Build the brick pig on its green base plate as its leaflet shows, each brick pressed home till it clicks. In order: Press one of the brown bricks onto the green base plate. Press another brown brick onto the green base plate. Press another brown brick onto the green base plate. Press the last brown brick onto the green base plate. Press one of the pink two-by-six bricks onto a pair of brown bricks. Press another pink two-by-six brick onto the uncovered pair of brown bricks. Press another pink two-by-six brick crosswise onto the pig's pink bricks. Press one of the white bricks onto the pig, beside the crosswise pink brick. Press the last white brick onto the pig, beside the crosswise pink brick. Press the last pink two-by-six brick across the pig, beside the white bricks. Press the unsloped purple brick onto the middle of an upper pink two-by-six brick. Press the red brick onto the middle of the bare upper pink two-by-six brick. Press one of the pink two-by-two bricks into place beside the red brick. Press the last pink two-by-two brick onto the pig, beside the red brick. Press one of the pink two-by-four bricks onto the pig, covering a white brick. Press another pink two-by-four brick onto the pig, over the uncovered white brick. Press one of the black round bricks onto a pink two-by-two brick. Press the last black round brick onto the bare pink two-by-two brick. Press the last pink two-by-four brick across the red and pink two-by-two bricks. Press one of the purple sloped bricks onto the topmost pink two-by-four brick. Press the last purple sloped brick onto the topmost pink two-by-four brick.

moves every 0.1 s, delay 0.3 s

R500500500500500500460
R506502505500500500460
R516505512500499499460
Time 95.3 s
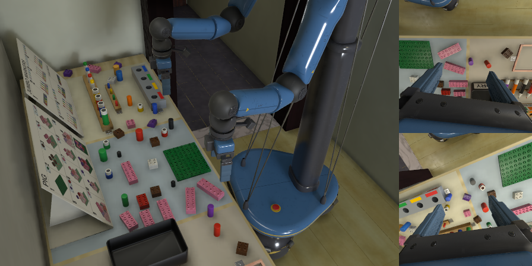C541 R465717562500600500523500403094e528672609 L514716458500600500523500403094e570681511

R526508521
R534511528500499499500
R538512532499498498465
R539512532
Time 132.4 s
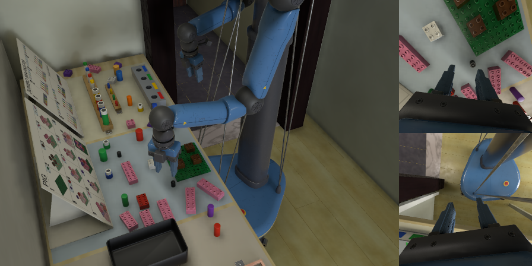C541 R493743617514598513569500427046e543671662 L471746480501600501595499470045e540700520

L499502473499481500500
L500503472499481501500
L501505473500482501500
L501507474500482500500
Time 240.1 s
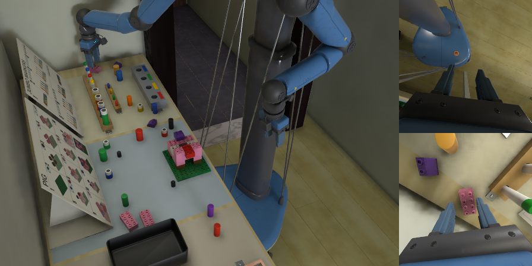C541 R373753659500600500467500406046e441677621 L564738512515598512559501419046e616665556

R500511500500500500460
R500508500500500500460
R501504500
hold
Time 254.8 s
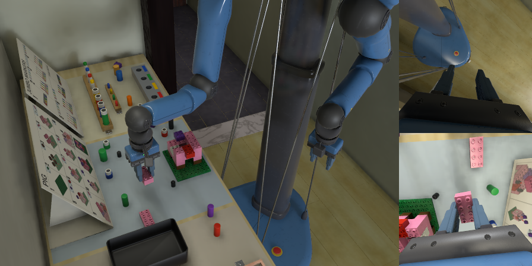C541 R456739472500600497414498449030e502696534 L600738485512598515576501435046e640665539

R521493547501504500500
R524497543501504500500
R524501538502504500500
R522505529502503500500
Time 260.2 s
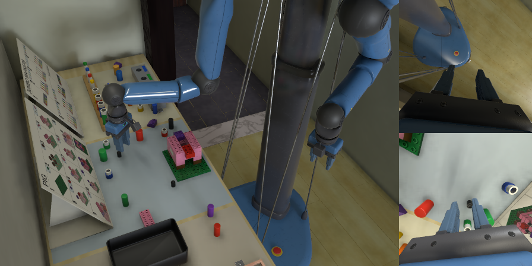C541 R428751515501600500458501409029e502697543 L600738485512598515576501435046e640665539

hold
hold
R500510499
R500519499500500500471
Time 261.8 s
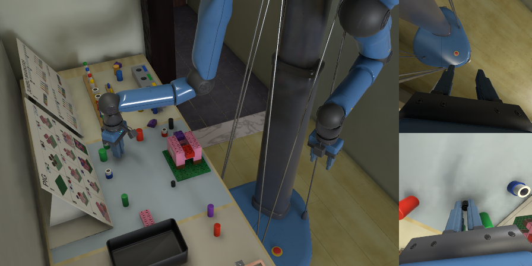C541 R424760515500600500463500407013e499697542 L600738485512598515576501435046e640665539

R541476489501482500500
R542477489501482500500
R542478490500482500500
R542478490500481500500
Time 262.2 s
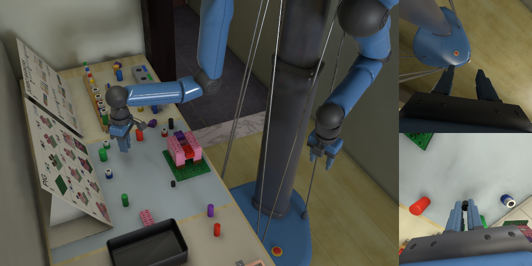C541 R434750513500600501478500403013e505697544 L600738485512598515576500435046e640665539

R541479491500481500500
R542480492500482500500
R543482493500482499500
R543485494500482499500
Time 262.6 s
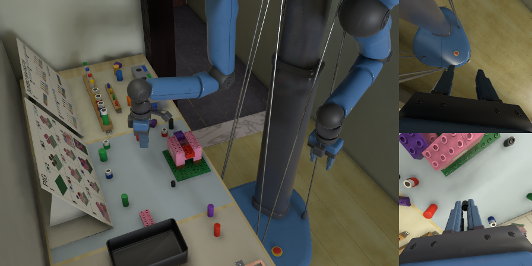C541 R452740508498600501506501400013e517697551 L600738485512598515576501435046e640665539

R543489495500482499500
R543494496500481499500
R541499498500482499500
R537504499500484498500
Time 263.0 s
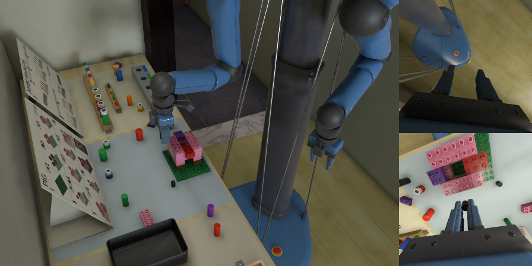C541 R471733506498600501532501405013e524695560 L600738485512598515576501435046e640665539

R531506499499487498500
R523506499499490499500
R515505500500494499500
R509504500500496499500
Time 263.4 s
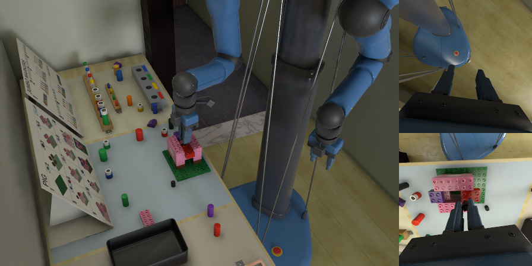C541 R488733506499600501555501417013e525693573 L600738485512598515576501435046e640665539

R505502500
hold
hold
hold
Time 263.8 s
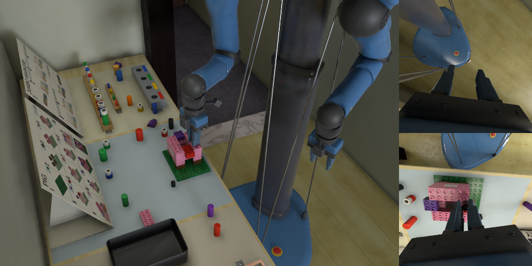C541 R494735506500600500563500422013e524691578 L600738485512598515576501435046e640665539

R500504500
R500507500
R500507500
R500505500
R500505500
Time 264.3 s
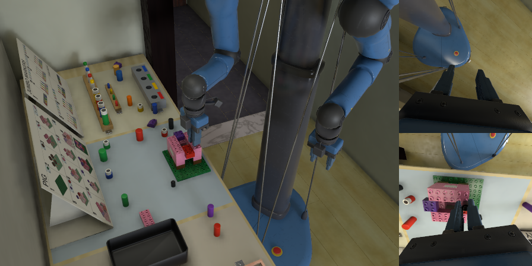C541 R494736506500600500562500422013e523691579 L600738485512598515576501435046e640665539

R500505500
R500505500
R499506500
R499506500
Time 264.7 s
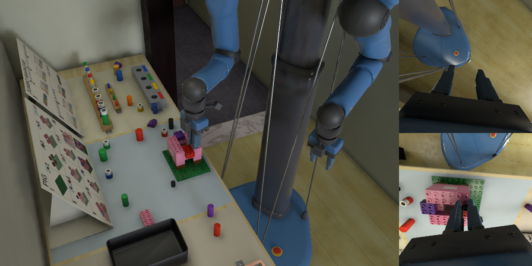C541 R494738506500600500562500422013e524691579 L600738485512598515576501435046e640665539

R499508500
hold
hold
R499505500500500500510
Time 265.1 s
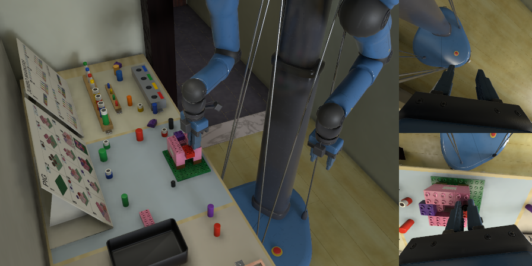C541 R494739506500600500563500422013e524691579 L600738485512598515576501435046e640665539

R500502500500500500509
R500501500
hold
hold
R500497500
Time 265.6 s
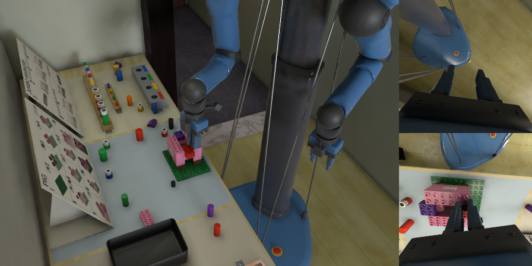C541 R494739506500600500563500422019e524691579 L600738485512598515576501435046e640665539

R500487500
R498478497500499500507
R490483482500493500500
R481495466499487501500
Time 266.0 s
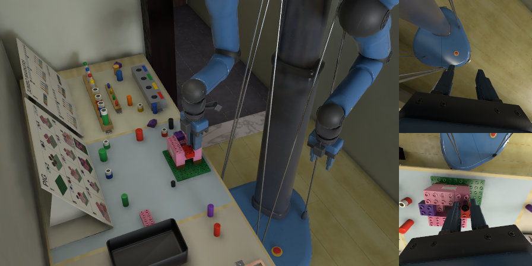C541 R494739506500600500563500422022e524691579 L600738485512598515576501435046e640665539

R478506461499484501500
R479515464500483500500
R481523470500483500500
R481529476500484500500
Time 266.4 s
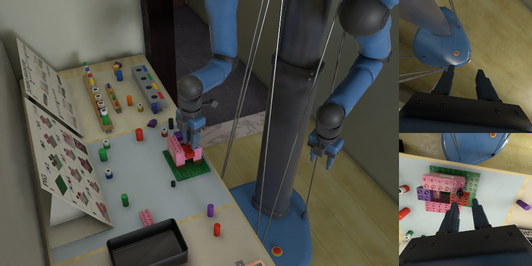C541 R490733498500600499570500429029e520694570 L600738485512598515576501435046e640665539

R483531483500485500500
R486529487500487500500
R489523492500491500500
R492516495500494500500
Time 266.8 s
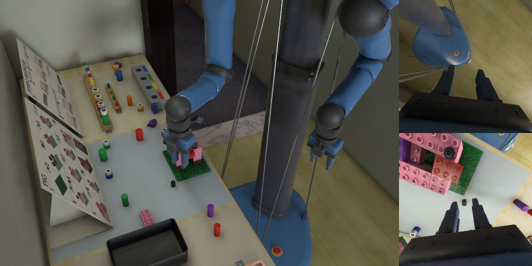C541 R482743484500600500586500449029e515697556 L600738485512598515576501435046e640665539

R497507498
R500502500500499501500
hold
hold
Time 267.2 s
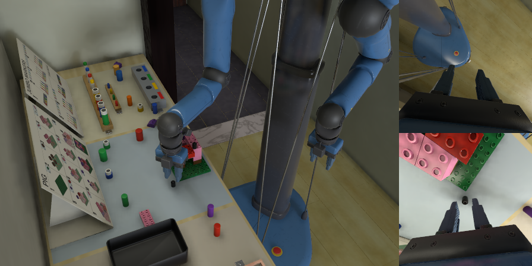C541 R477753480501600500593499462029e513697551 L600738485512598515576501435046e640665539

R500510500
R500519500500500500470
R500516500
R500509499
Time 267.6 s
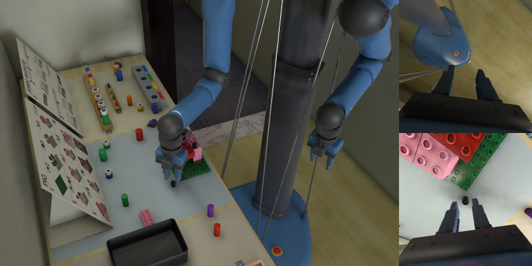C541 R477754480500600500593500463029e513697551 L600738485512598515576501435046e640665539

R500505500
hold
hold
hold
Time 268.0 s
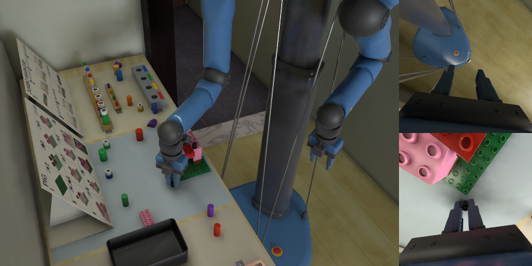C541 R477760480500600500593500463015e513697551 L600738485512598515576501435046e640665539

hold
hold
R500493500
R501482501500501500500
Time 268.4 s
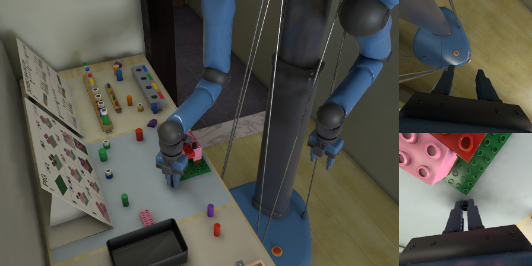C541 R477760480500600500593500463014e513697551 L600738485512598515576501435046e640665539

R503469505500504500500
R506462510499507499500
R508461516499509499500
R509463521500510500500
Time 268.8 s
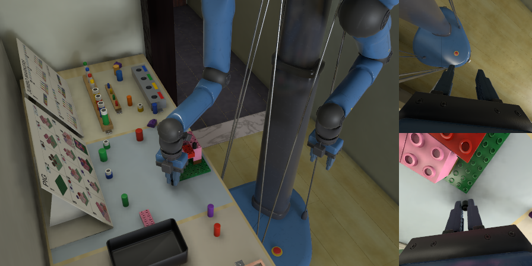C541 R477756480500600500593500463014e513697551 L600738485512598515576501435046e640665539

R509472527500510500500
R509481530501509500500
R508490528501507500500
R506497523501505500500
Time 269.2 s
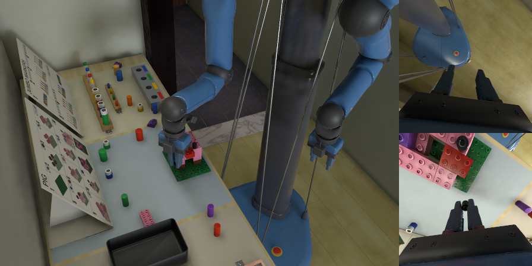C541 R480740486500600499588499452014e516697557 L600738485512598515576501435046e640665539

R504500516501504500500
R502500509501502500500
hold
R500501501
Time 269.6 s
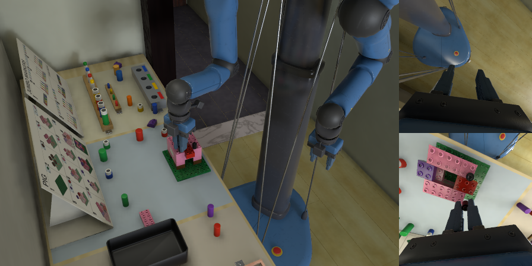C541 R483735498500600499582500442014e522695566 L600738485512598515576501435046e640665539

hold
R500500500
R500500500
R500503500
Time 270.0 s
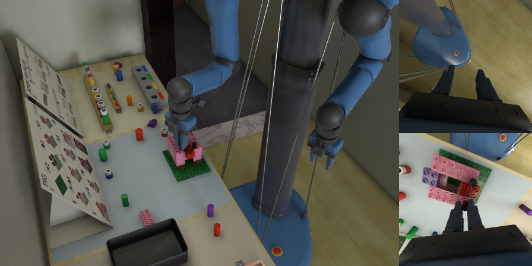C541 R483735501500600500581500441014e523694568 L600738485512598515576501435046e640665539

R500507500
R500507500
R500506500
R500505500
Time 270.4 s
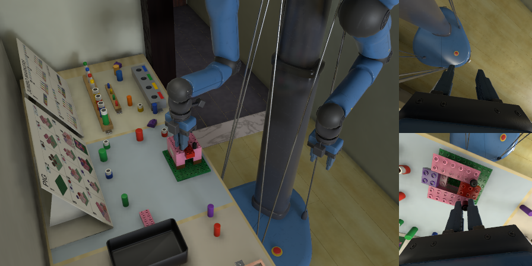C541 R483736501500600500581500441014e523694568 L600738485512598515576501435046e640665539

R500505500
R500506500
R500508500
R500510500
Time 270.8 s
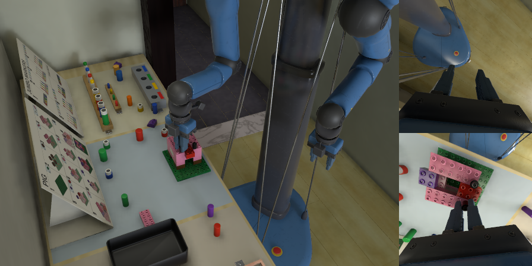C541 R483738501500600500581500441014e523694568 L600738485512598515576501435046e640665539

R500512500
hold
hold
R500509501
R500506501
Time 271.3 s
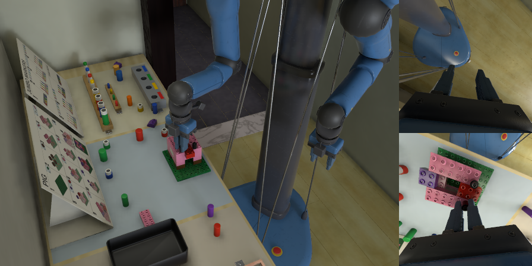C541 R483738501499600500581501441014e523694568 L600738485512598515576501435046e640665539

R500503501
R500500500
R500499500
R500497500
hold
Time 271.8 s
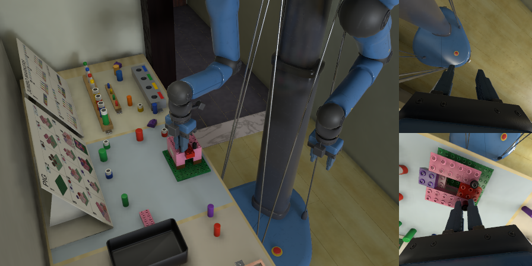C541 R483738501500600500581500441014e523694568 L600738485512598515576501435046e640665539

hold
R500500500
hold
hold
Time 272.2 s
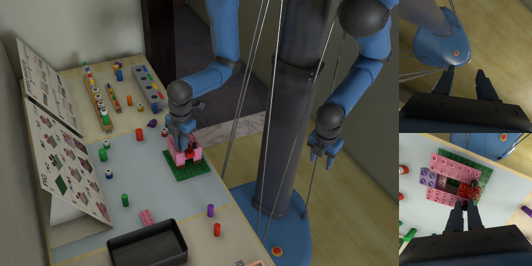C541 R483737501500600500581500441014e523694568 L600738485512598515576501435046e640665539

R500501500
R500502500
R500504500
R500505500
R500506500500501499500
R500508500
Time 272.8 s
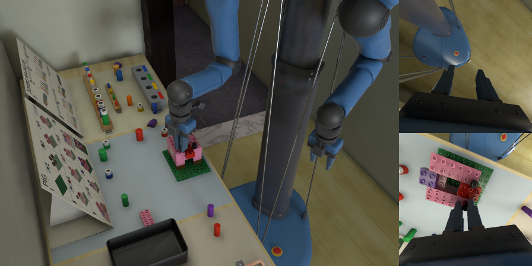C541 R483738501500600500581500441014e523694568 L600738485512598515576501435046e640665539

R500510500
R500512500
hold
hold
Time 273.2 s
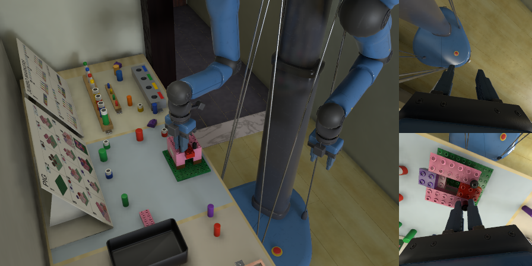C541 R483738501500600500580500440014e523694568 L600738485512598515576501435046e640665539

R500509500
R500506500
R500503500
R500500500
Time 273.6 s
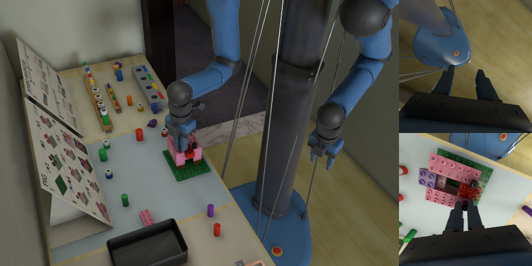C541 R483738501500600500580500440014e523694568 L600739485512598515576501435046e640665539

R500499500
R500498500
hold
R500499500
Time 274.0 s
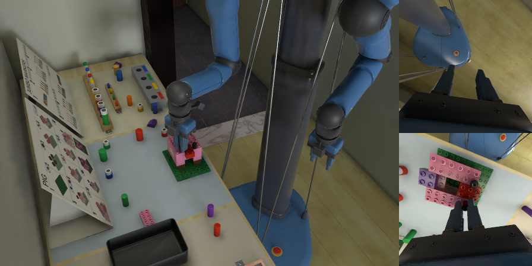C541 R483738501501600500580499440014e523694568 L600738485512598515576501435046e640665539

R500499500
hold
hold
R500501500500499501500
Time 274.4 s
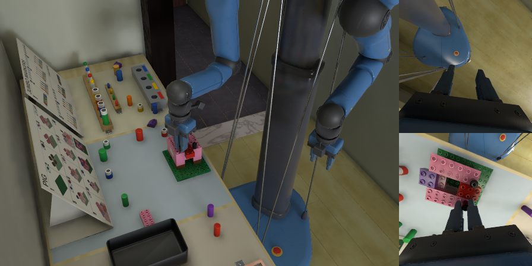C541 R483737501501600500580499440014e523694568 L600738485512598515576501435046e640665539

R500502501
R500504501
R500505500
R500506500
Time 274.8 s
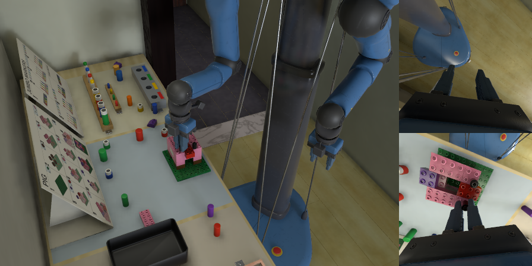C541 R483737501500600500581500441014e523694568 L600738485512598515576501435046e640665539

R500508500
R500510500
R500511500
R500512500
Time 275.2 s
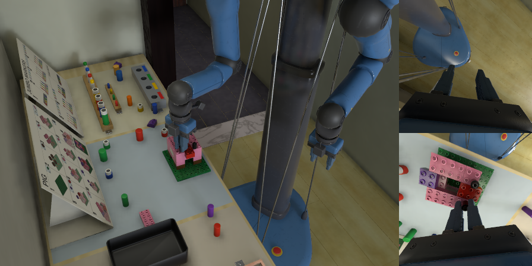C541 R483738501500600500581500441014e524694568 L600738485512598515576501435046e640665539

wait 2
R500509500
R500504500
R500499500
R500496500
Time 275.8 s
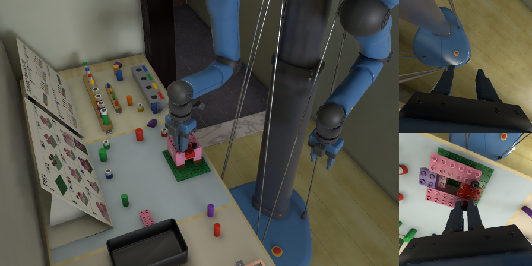C541 R483738501500600500581500441014e524694568 L600739485512598515576501435046e640665539

R500494500
R500495500
hold
hold
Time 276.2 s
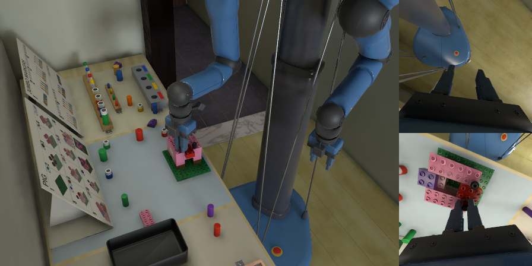C541 R483738501500600500581500441014e524694568 L600738485512598515576501435046e640665539

hold
R500502500
R500504500
R501505500
R501506500
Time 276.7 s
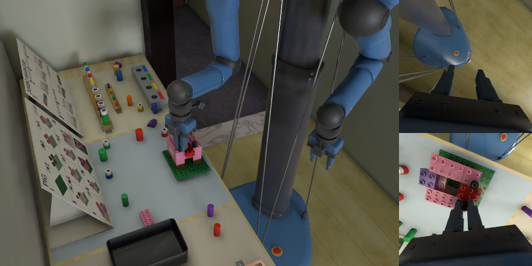C541 R483737501500600500581500441014e524694568 L600738485512598515576501435046e640665539

R500506500
R500507500
hold
hold
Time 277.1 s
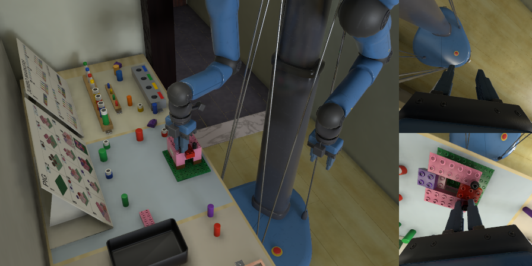C541 R483739501500600500581500441014e524694568 L600738485512598515576501435046e640665539

R500504500501500500510
R500501500500500500508
hold
hold
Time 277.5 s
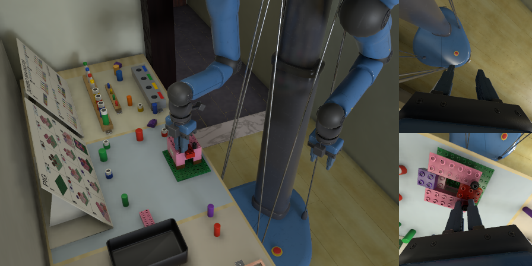C541 R483739501500600500581500441014e524694568 L600738485512598515576501435046e640665539

hold
R500497501
R500487500
R498479497500501500540
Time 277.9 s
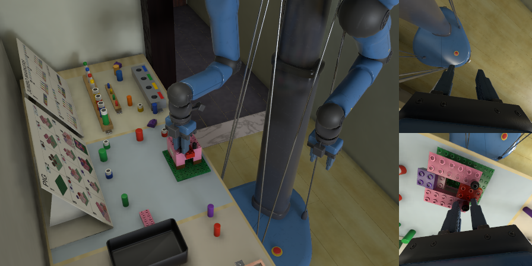C541 R483739501500600500581500441023e524694569 L600738485512598515576501435046e640665539

R490489482500505500540
R482504466500508500540
R478512458501510500540
R478513456500511500540
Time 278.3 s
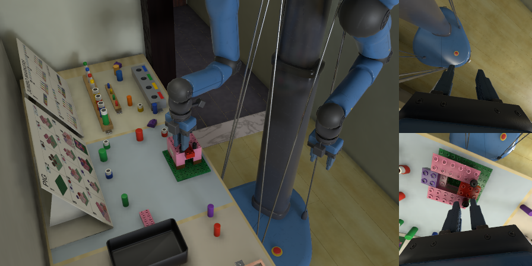C541 R483734500499600500580500440022e523694567 L600738485512598515576501435046e640665539

R479513457500511500530
R479513458500510500500
R480513458499510500500
R481513457499511500500
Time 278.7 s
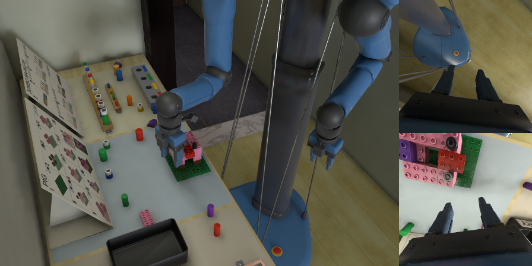C541 R475738483500600500571501429062e513697551 L600738485512598515576501435046e640665539

R481513456500511500500
R482513457500510500500
R484511461499509500500
R487509466499508501500
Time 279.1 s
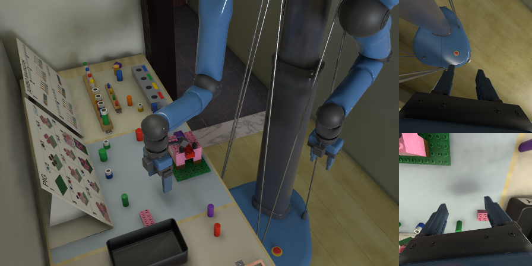C541 R466744465500600501558500419078e504696534 L600738485512598515576501435046e640665539

R491506475499506501500
R495504484499504500500
R497502492
hold
